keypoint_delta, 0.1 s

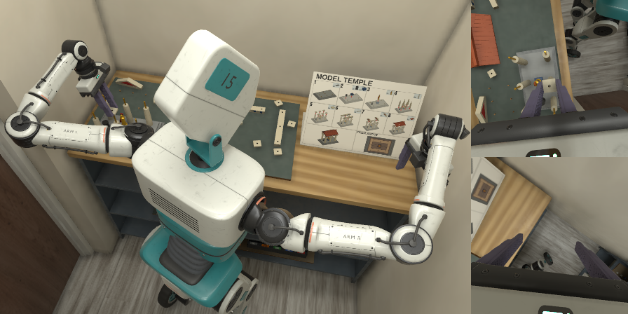R 548 911 606, 9 100 2, 26 0 -97, 128. L -441 973 962, 21 98 -4, -19 0 -98, 30. Base. Camera 2030, 1 79 61, 100 -2 0

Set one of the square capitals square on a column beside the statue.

R500500500 L500503500502499511498499489 B500500500
